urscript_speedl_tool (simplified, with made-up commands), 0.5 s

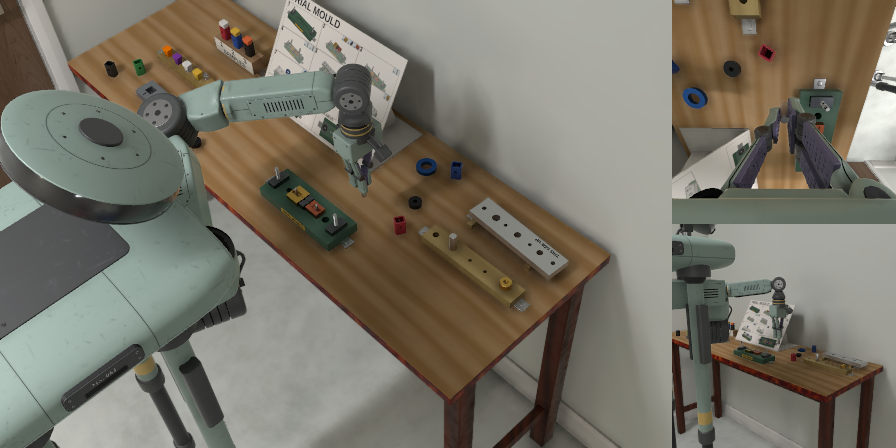R -66 1310 1220, 0 100 1, -75 1 -66, 9. Base. Camera 1437, -7 76 64, 100 9 0

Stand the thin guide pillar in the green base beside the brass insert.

speedl(in_tool([-0.231, 0.098, -0.007, 0.00, 0.00, 0.00]), a=5)
rq_move(255)
set_base([0.000, 0.000, 0.000])
